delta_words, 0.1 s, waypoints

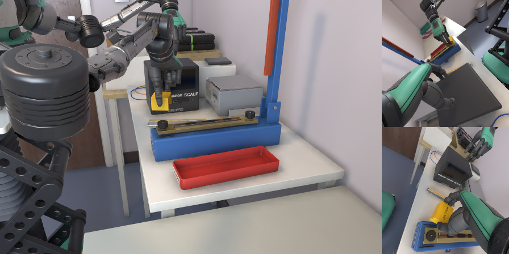R -82 260 757, -1 100 -2, 9 2 100, 46, tips 15 17 124, 24 78 125, 6 78 125, -10 43 56, -22 42 51. L -76 188 1065, -1 100 -1, -26 0 97, 61, tips 15 -9 124, 24 -85 126, 6 -85 125, -10 -40 66, -22 -39 60. Base. Camera 406, -1 42 91, 100 1 0

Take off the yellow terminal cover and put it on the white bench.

R left 5 down 47 away 33 cw 25 tipright 1 close 14t504546482i498476494m500475491r500500500l501498502 L up 1 ccw 1t500500500i500500500m500500500r500500500l501499498 B500500500
